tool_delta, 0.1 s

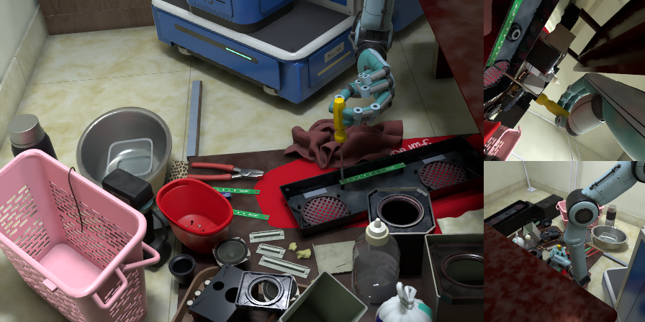R 121 777 1037, -76 -2 -65, 65 2 -76, 17, tips 19 39 148, 29 74 149, 8 73 149, -12 51 66, -26 49 61. Camera 1002, -6 65 76, 100 10 0

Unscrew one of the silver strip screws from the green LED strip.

R502499502486500500485t504530488i497482494m499485493r500500500l501499501
